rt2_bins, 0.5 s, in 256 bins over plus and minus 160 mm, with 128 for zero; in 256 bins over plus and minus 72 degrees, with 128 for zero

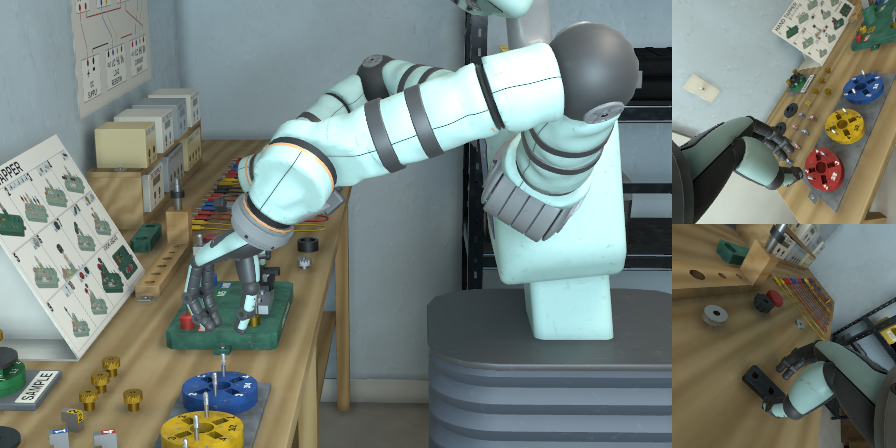R 478 -404 32, 0 0 -100, 7 -100 0, 35, tips 13 16 104, 20 64 106, 6 63 105. L 397 451 217, 0 0 -100, -94 34 0, 19, tips 13 -23 105, 20 -55 105, 5 -55 105. Base. Camera 198 1555 617, 7 -96 -26, -100 -7 -1

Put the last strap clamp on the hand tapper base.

0 128 128 112 128 128 128 143 128 128 128 128 128 128 128 128 128 128 128 128 128 128 128 194 128 128 128 128 128 128 128 128 128 128 128 128
